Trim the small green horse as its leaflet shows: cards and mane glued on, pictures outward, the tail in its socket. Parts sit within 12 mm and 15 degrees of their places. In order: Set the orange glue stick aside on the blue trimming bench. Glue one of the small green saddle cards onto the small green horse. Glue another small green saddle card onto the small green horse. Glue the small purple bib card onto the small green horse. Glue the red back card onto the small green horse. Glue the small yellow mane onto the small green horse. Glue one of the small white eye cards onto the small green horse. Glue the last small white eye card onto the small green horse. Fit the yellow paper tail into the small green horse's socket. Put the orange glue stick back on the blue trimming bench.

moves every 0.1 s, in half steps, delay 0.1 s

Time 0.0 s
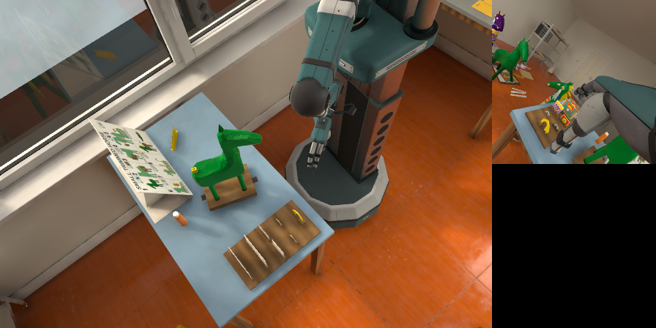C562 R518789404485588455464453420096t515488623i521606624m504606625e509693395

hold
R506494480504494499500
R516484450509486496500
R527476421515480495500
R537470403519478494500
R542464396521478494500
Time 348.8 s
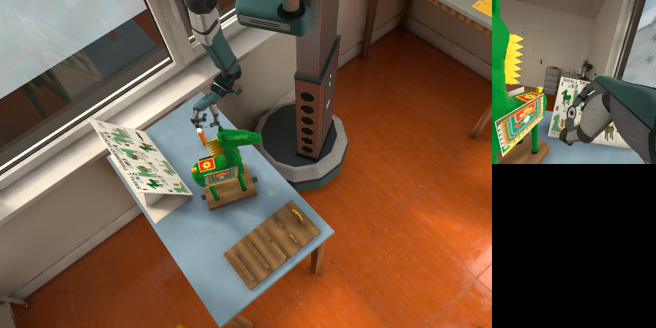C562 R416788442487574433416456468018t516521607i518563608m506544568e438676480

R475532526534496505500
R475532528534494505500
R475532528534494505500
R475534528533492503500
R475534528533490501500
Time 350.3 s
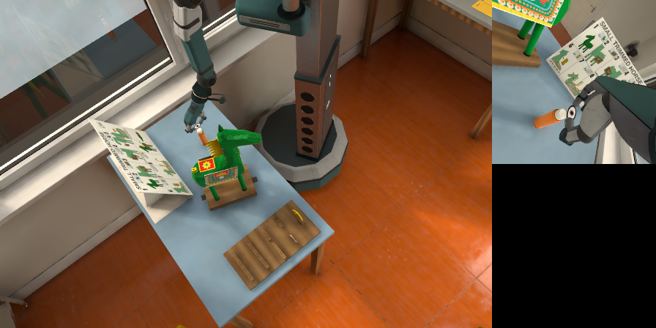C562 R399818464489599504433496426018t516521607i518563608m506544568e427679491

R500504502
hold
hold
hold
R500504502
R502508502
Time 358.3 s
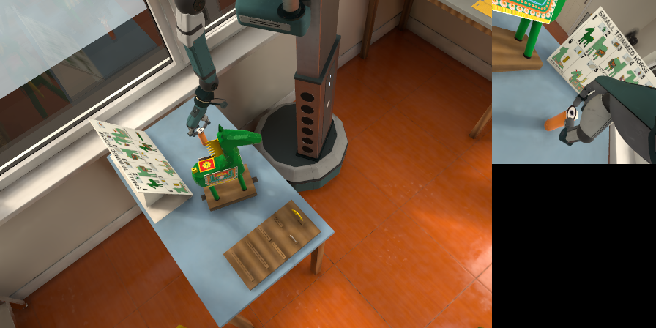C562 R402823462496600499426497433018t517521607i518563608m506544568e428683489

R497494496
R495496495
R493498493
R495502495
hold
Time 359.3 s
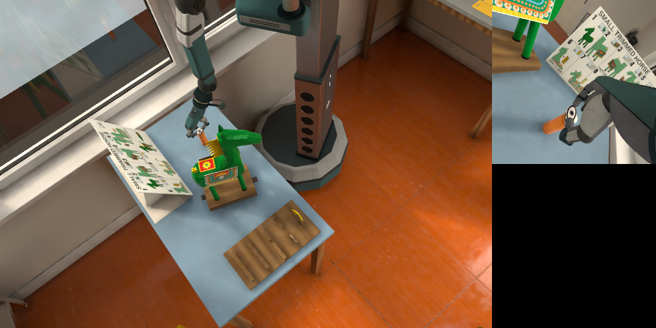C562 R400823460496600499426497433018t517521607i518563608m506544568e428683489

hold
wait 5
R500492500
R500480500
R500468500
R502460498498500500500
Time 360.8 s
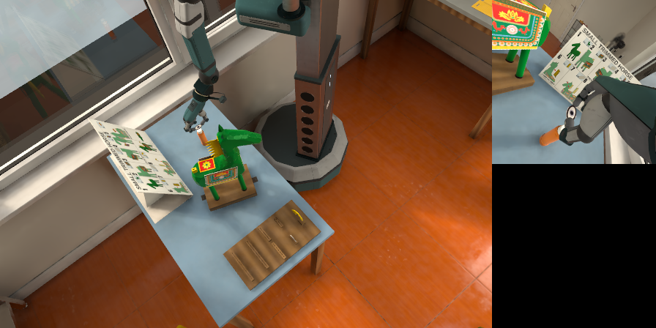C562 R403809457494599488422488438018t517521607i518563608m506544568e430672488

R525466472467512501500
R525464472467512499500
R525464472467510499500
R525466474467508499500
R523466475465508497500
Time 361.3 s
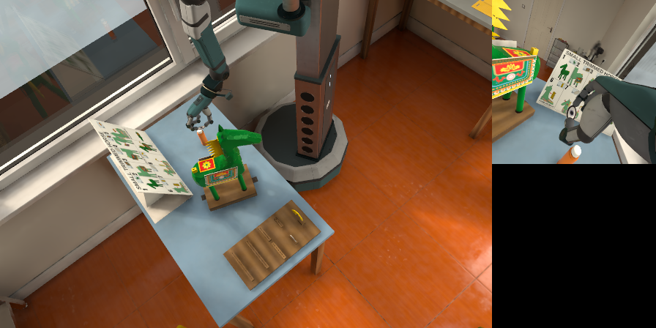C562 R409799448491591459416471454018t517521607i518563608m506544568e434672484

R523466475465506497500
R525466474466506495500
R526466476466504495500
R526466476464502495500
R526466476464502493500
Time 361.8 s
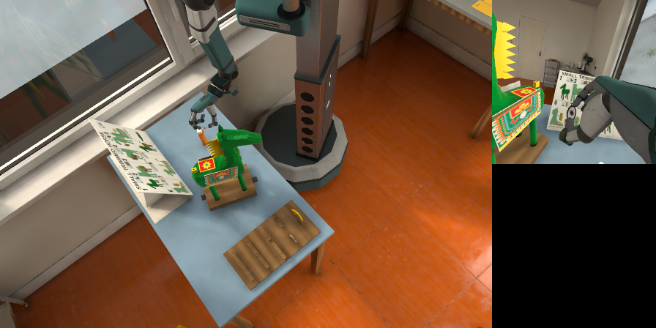C562 R415788441491574433412462470018t517521607i518563608m506544568e438674481

R526466476466500493500
R526466478466500493500
R526466478465498491500
R524466479467498490500
R524468479467496490500
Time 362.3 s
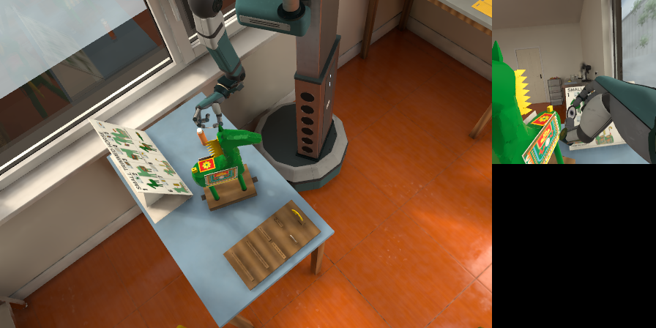C562 R422778434495549413410461483018t517521607i518563608m506544568e442678477

R524468479467494490500
R525468481467494490500
R523466481467494488500
R525468481467492488500
R532474479474490491500
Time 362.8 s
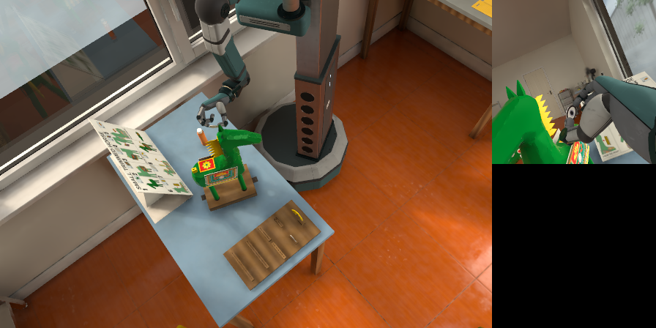C562 R429767428503521402407466489018t517521607i518563608m506544568e447681473

R541480479480488494500
R539488482487490497500
R532494485493492497500
R519498492
R507500496500498500500
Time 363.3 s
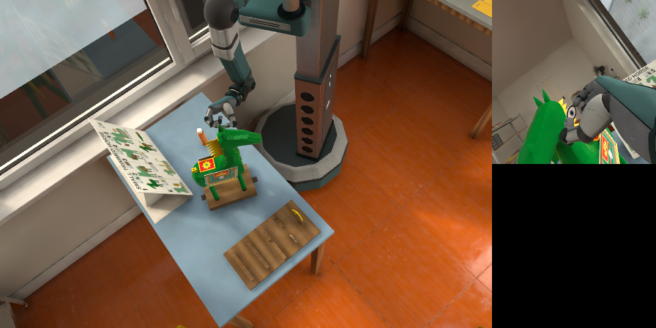C562 R438762423513505401406469486018t517521607i518563608m506544568e453683470

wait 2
R500500502
hold
R502500500
R513500493496496499500
R526500487493492497500
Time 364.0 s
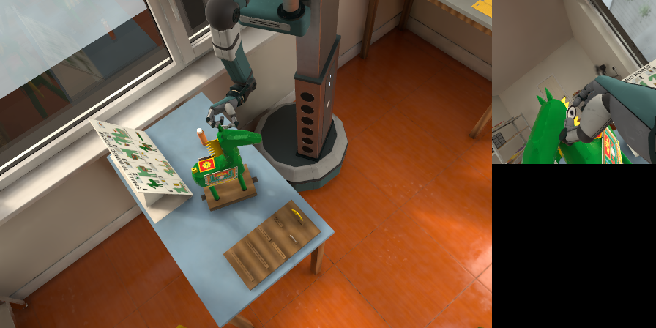C562 R439762422514504401406469485018t517521607i518563608m506544568e453683470

R532500485491492498500
R530500488491492498500
R525500491493492497500
R519500492493494497500
R511500494
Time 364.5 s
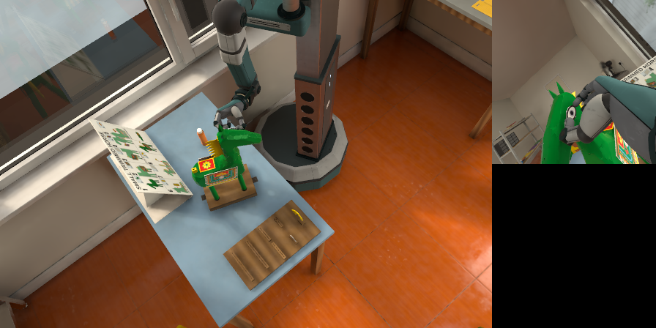C562 R447762419521497402406471481018t517521607i518563608m506544568e458687467

R505500495
hold
R502500498
R501500496
R501500496502500500500
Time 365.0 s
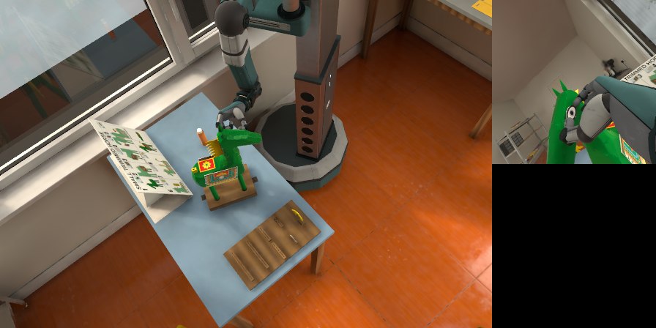C562 R448762417523495403407471479018t517521607i518563608m506544568e459687467

hold
R502498500500500500500
hold
R500500500
hold
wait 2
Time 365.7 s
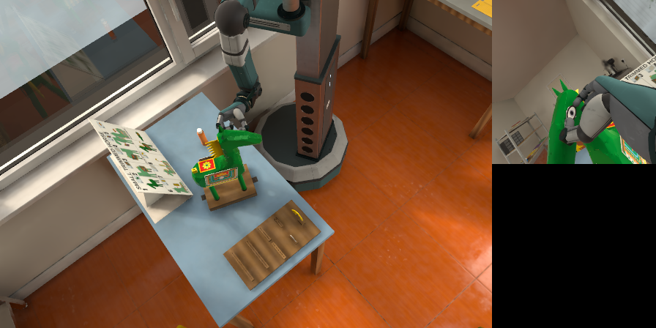C562 R449762417523496403407471479018t517521607i518563608m506544568e460687467

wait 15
R498500502
R499500504
R499500504
R499500504
hold
hold
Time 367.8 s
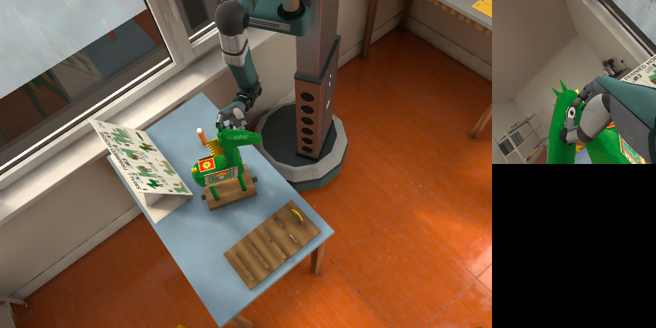C562 R448762418523496403407471479018t517521607i518563608m506544568e459687467

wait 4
R501496504506500499500
R503492504512500498500
R505490503516500499500
R507490503514500499500
R506494499508498498500
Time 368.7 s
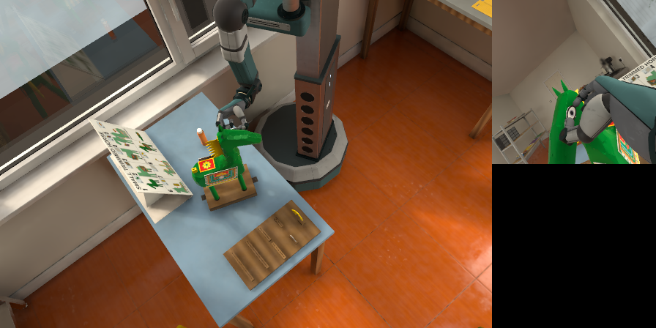C562 R449761418523503403406474477018t517521607i518563608m506544568e459682467

R504500497
R503500495
R503500493
hold
R502500498502500500500
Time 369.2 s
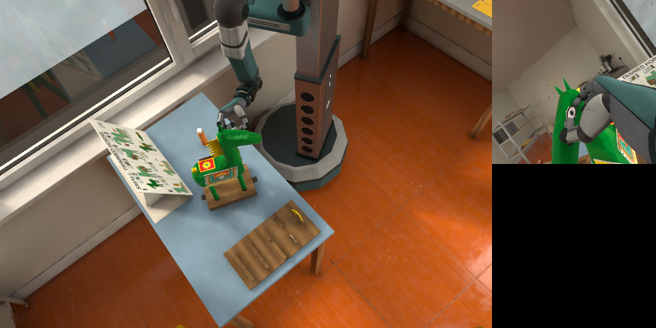C562 R450761417524506403406475476018t517521607i518563608m506544568e460679467

R502500498
hold
hold
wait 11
R498498502
R499500504
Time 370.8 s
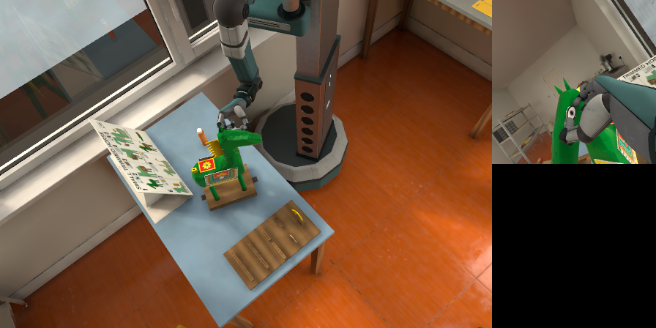C562 R450761417524507403406475475018t517521607i518563608m506544568e460679467

R499500504
R499500504
R499500504
hold
hold
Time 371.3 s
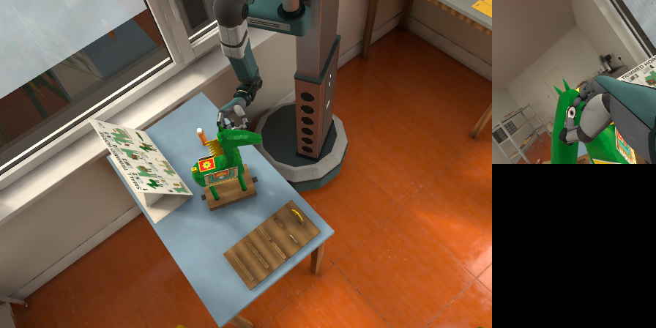C562 R450761418523507403406476476018t517521607i518563608m506544568e460679467

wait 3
R487502505498504500500
R469506510498506500500
R457508519500510502500
R448510525505514503500
R447522531519516512500
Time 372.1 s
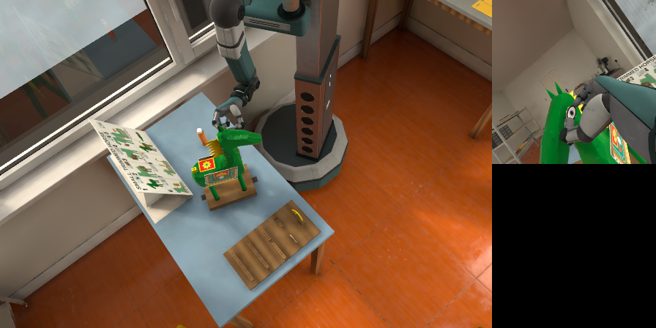C562 R444762420519506402405475480018t517521607i518563608m506544568e456681468

R453532532531514522500
R457538531540512527500
R462542532544510528500
R462544532546508527500
R462544532548506525500
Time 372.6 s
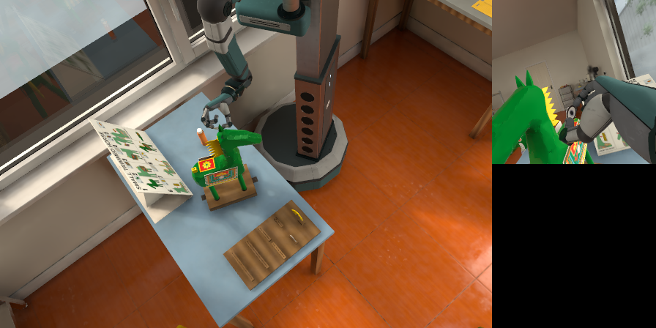C562 R431772429503537407409462482018t517521607i518563608m506544568e448679473

R462544534548502525500
R460544535548500525500
R460546535549498523500
R462546534549496521500
R462546534549492521500
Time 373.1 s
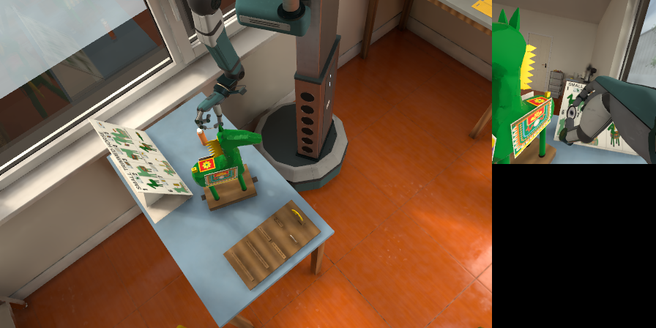C562 R421785437489570429418453466018t517521607i518563608m506544568e441675478

R461546537551490518500
R461546537550488516500
R461546539550484514500
R461546539550482514500
R461544541549480512500
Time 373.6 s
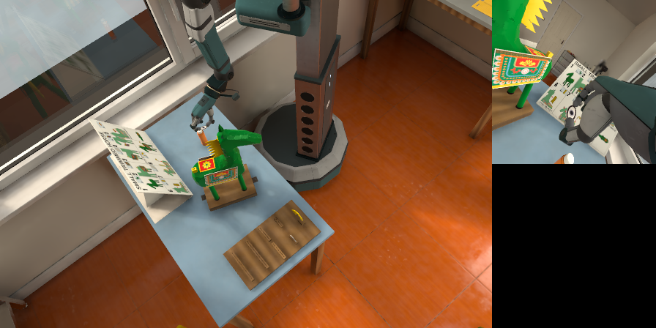C562 R409800449479593470432464436018t517521607i518563608m506544568e435673483

R463542538547478509500
R466542535542478506500
R471542530535482503500
R479542525525486503500
R487540517515490501500
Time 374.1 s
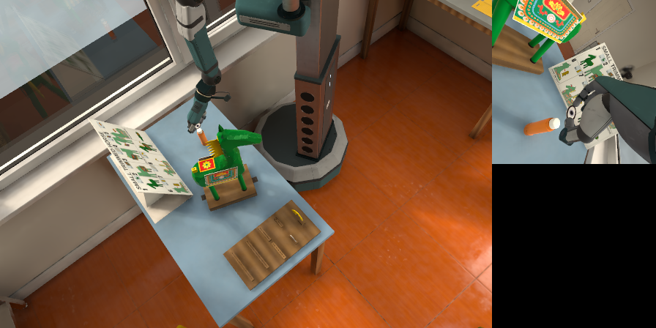C562 R400812460474596505449490415018t517521607i518563608m506544568e430675488

R494534509508496500500
R498520502
R500506500
hold
hold
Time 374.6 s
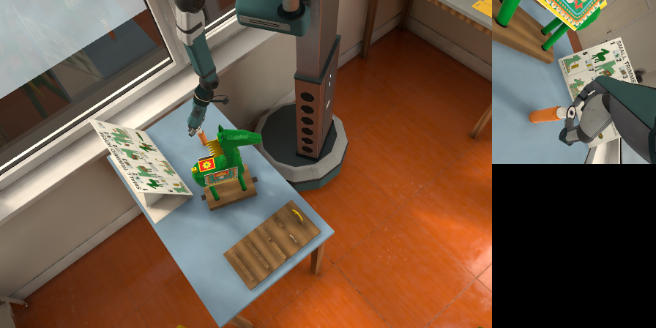C562 R398820463473596511453497412018t517521607i518563609m506544568e428681489

R500506500
R500510500498500500500
R500510500
R498506498
R500504500
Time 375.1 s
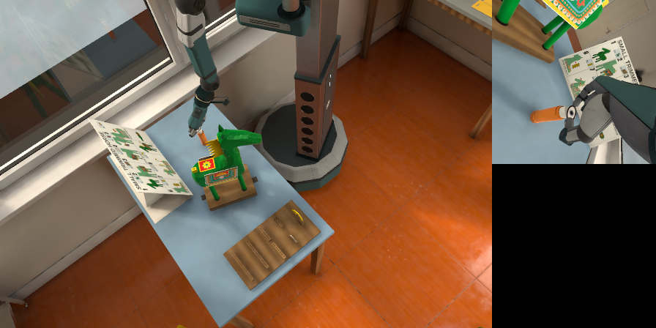C562 R398822463472596511453496412018t517521607i518563609m506544568e428683489

R500504502
hold
R500502500
hold
R500504500
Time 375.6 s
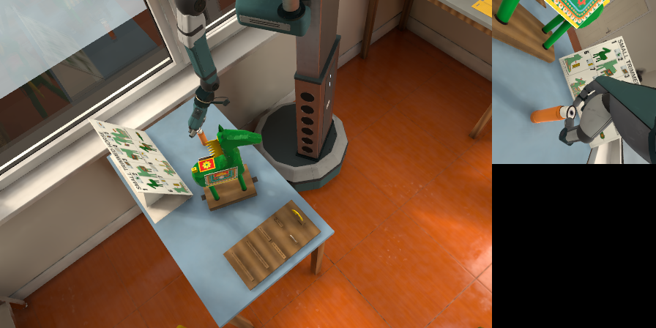C562 R398822463472596510453496412018t517521607i518563609m506544568e428684489

hold
hold
hold
hold
hold
R500504502
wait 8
R498502502
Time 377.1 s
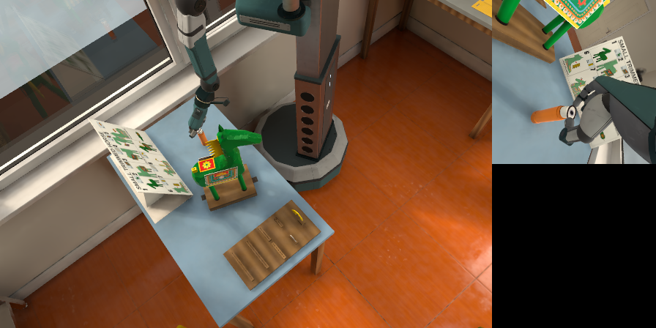C562 R398822462472596510453496412018t517521606i518563608m506544568e429684489

R498498502
R498494502
R496492503498502500500
R491494506
R487498507500502500500
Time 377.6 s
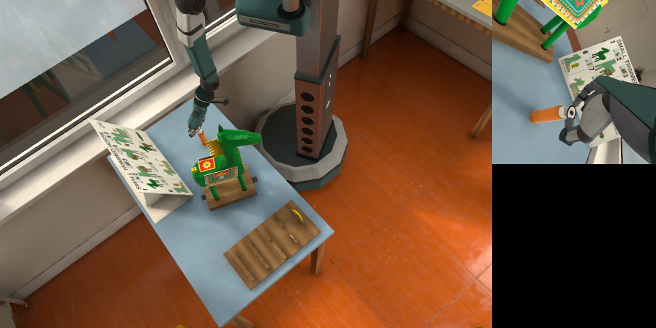C562 R398821463472596510452495412018t517521607i518563608m506544568e428683489

R491502506500502500500
R495504503
R498506502
hold
R500504500
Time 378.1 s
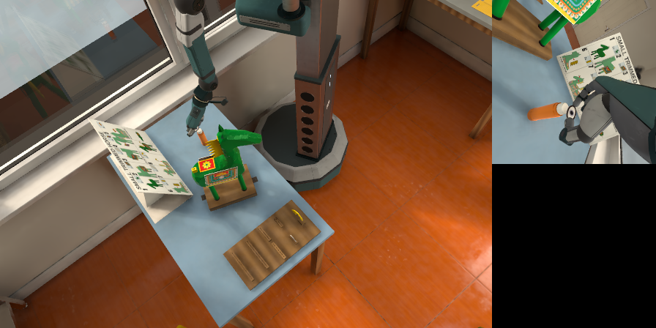C562 R396822464472596511451496413018t517521607i518563608m506544568e427684490

hold
R500502500
R500504502
hold
hold
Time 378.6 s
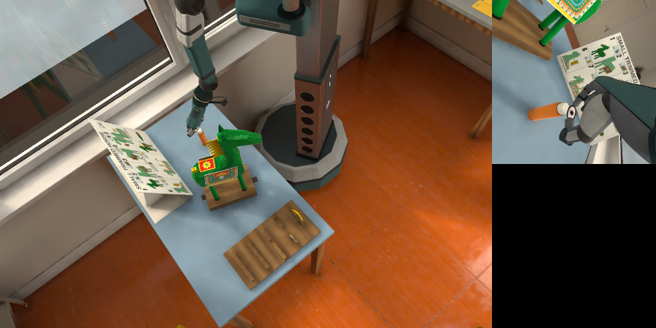C562 R396822464472596511451495413018t517521606i518563608m506544568e427684490

R498504500
hold
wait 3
R500500502
R500496502
R498492500
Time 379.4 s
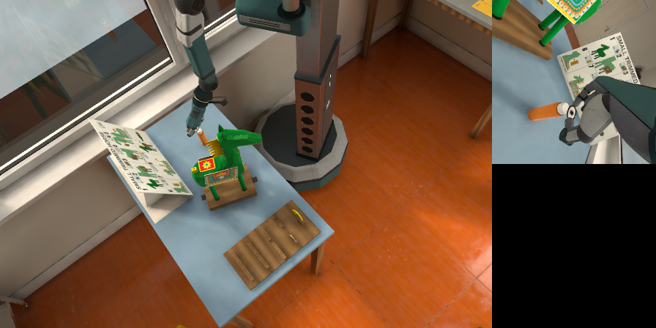C562 R396822464473596511451496413018t517521606i518563608m506544568e427684490

R500490500500502498500
R505494497496510493500
R509498492491518486500
R508500488488522482500
R510500488488522482500
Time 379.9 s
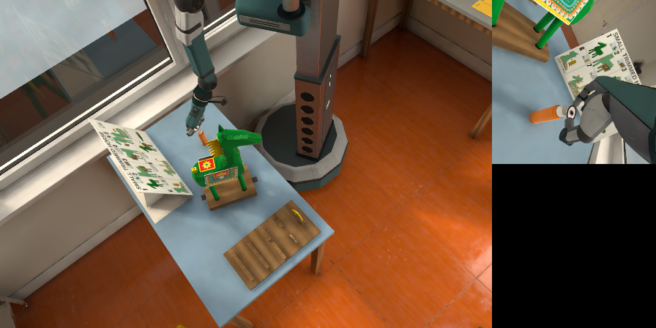C562 R397821463477597510447496416018t517521607i518563608m506544568e428682490

R510500488490522482500
R508500490490522482500
R505502493494514489500
R504506497
R502508500
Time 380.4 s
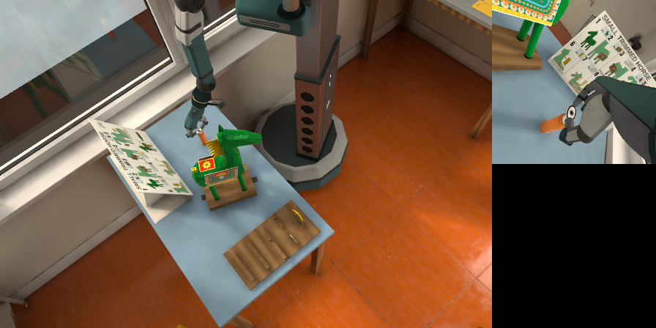C562 R400821460495600502429498429018t517521607i518563608m506544568e428681489

R500506500
R500504500
R500504500
R500504500
hold
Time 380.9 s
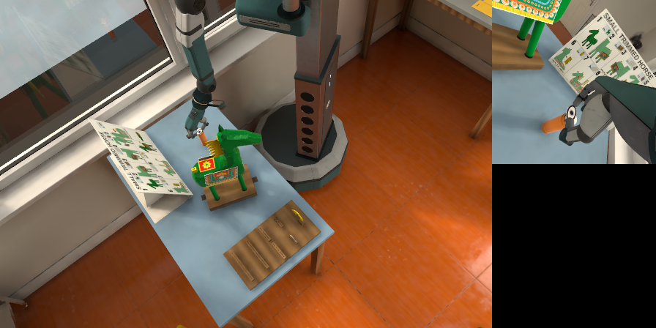C562 R400823460495600502429498429018t517521607i518563608m506544568e428683489

hold
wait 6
R500500502
R500496502
R500494500
R502492500
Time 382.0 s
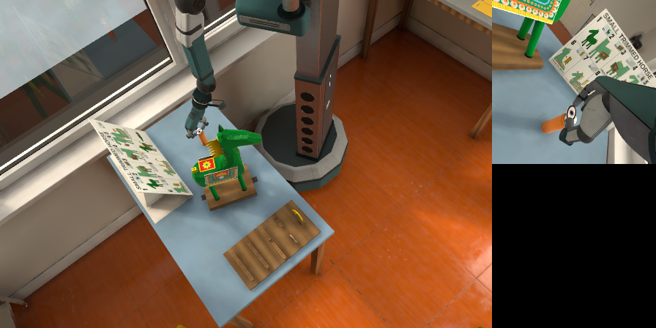C562 R400822460495600502429498429018t517521607i518563608m506544568e428683489

R505494505496504501500
R509498513492508500500
R511500514490510500500
R511500512490508502500
R506502507
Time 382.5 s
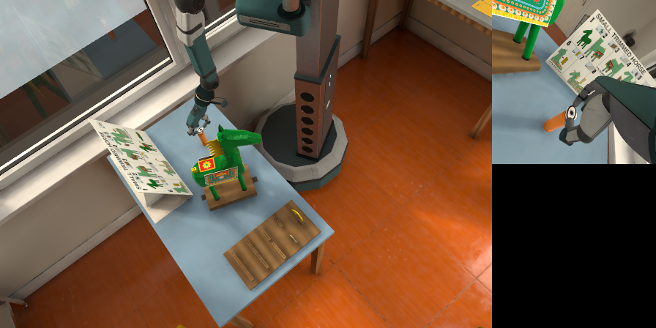C562 R402821462495600497426494434018t517521607i518563608m506544568e428682489

R503506504
R500506502
R500506502
hold
R500502500
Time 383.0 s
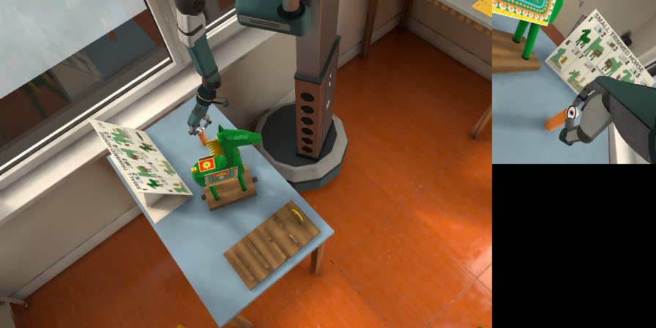C562 R402823463494600496425493434018t517521607i518563608m506544568e428684490

R500504500
hold
hold
hold
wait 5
R500500500
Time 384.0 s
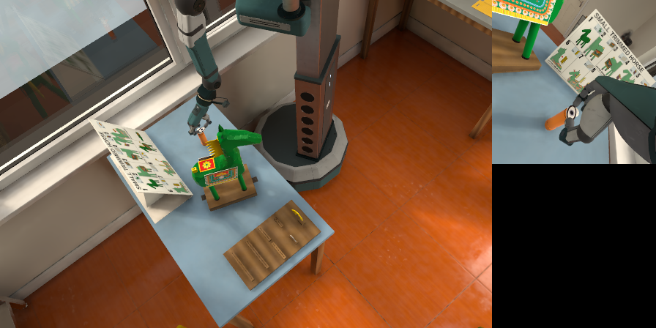C562 R402823463494600496425493434018t517521606i518563608m506544568e428684490

R500496500
R502494500
R500492500
R494494501505494503500
R486498503509488506500
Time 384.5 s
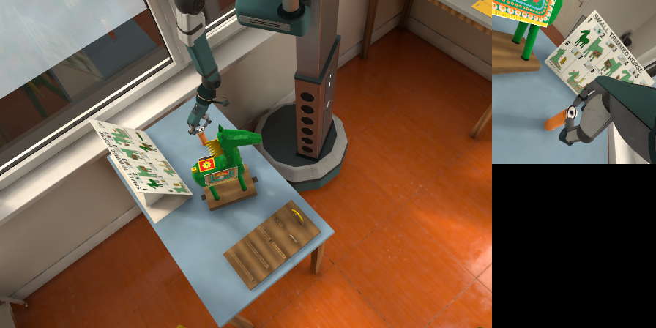C562 R402822463494600496425493434018t517521607i518563608m506544568e428683490

R482500504512484508500
R482498504512484510500
R482498504512484510500
R485498505512486508500
R491502504507492505500
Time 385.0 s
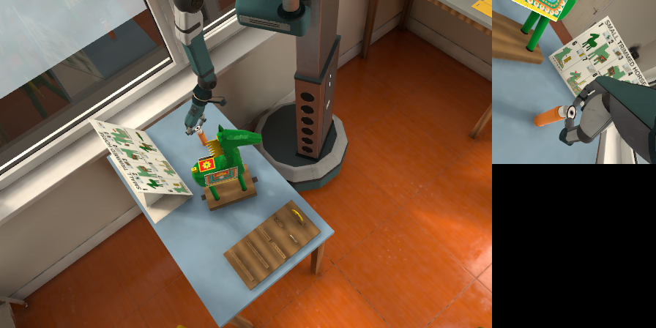C562 R397821464486599506436495423018t517521607i518563608m506544568e427682491

R496506501
R500508500
hold
R500504502
hold
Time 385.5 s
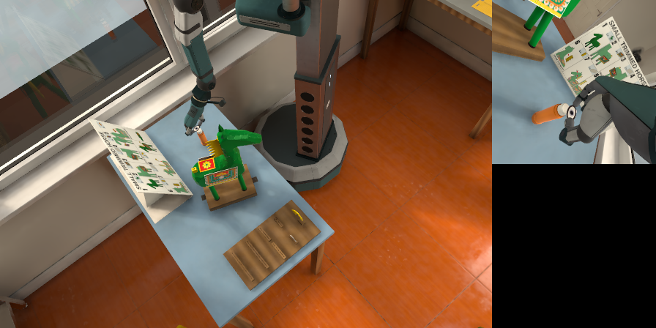C562 R397823464484598508438496422018t517521607i518563608m506544568e427683491

R500504500
hold
hold
R500504502
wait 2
R500488502
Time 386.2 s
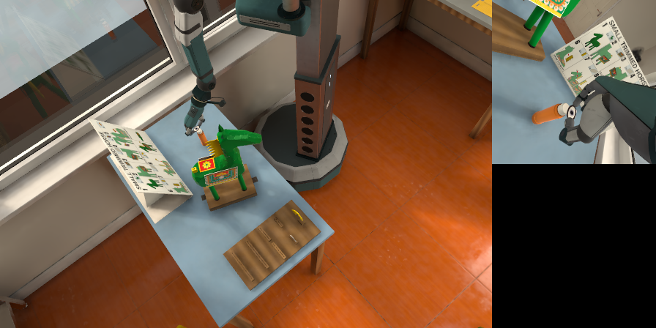C562 R396823464484598507438496422018t517521606i518563608m506544568e427684491

R500472500
R503454495496502501500
R511444492490506500500
R520444480478514500500
R532448467463520499500
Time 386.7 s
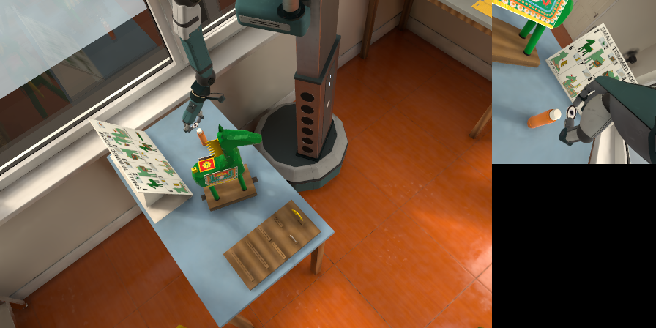C562 R397814463484599504436493423018t517521607i518563608m506544568e428675491

R539450459454522497500
R543450459452520495500
R543450459450518494500
R543450459449516490500
R545450460449514488500
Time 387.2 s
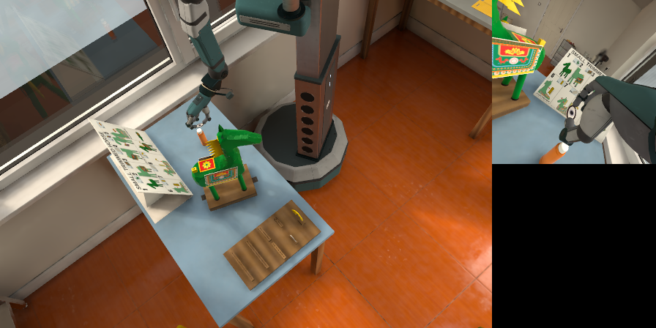C562 R407799452485593468423468444018t517521607i518563608m506544568e433671485

R545450460446510486500
R545452460446508484500
R545452460447506482500
R545452462447502482500
R544452465447500480500
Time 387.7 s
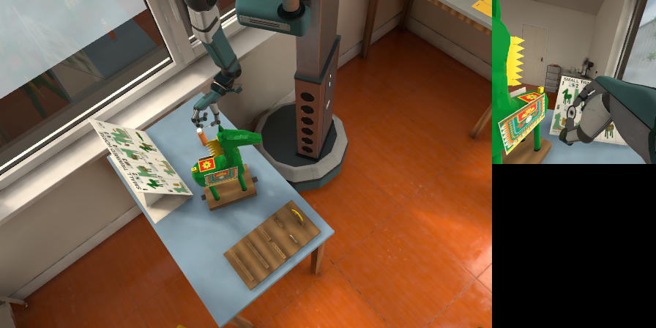C562 R419784440491570429414459470018t517521607i518563608m506544568e440674479

R544452465449496480500
R544454465451494477500
R544454467450492475500
R542454467452490475500
R541462471459488480500
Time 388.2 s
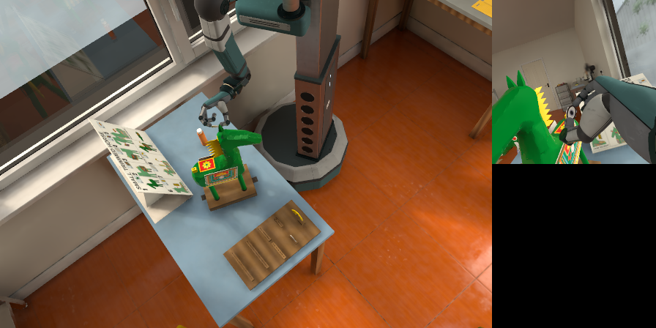C562 R431770429504530405407467485018t517521607i518563608m506544568e447678473

R538470476464488485500
R537480480471488490500
R533488483481490496500
R520494490490494500500
hold
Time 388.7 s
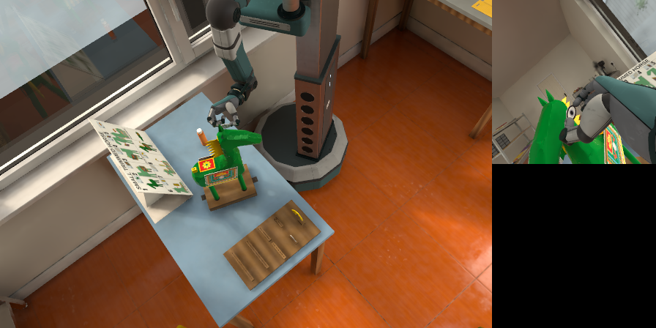C562 R441761423517500401405475484018t517521607i518563608m506544568e454683469

hold
hold
R515500495495496495500
R526502489490492492500
R528502486491492496500
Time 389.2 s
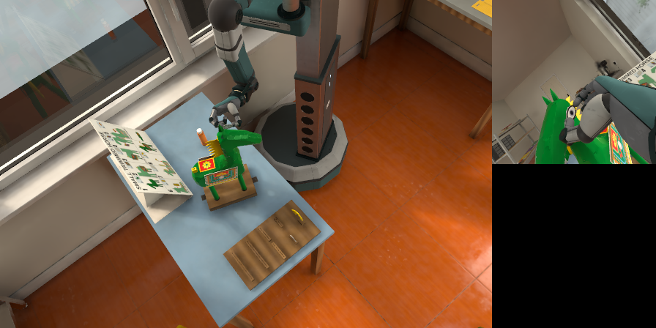C562 R443761422519497402405475483018t517521607i518563608m506544568e456684468

R523498485494494499500
R518500488496496501500
R513500491498496502500
R507500494498498502500
R503500495
